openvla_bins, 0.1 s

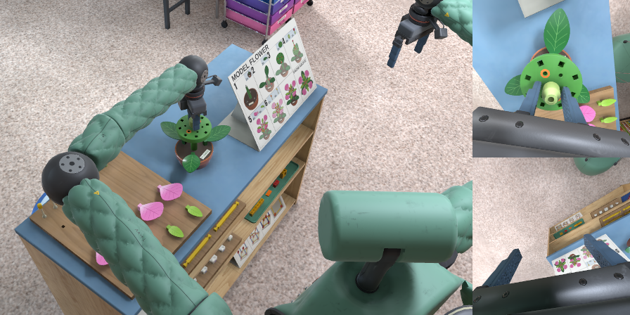R 489 -296 1399, -5 64 77, -80 43 -42, 110. L -135 -114 1531, -5 63 77, 38 73 -57, 36. Camera 1293, 5 -64 -77

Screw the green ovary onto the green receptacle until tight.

128 128 128 128 128 128 255 128 128 128 128 121 120 0
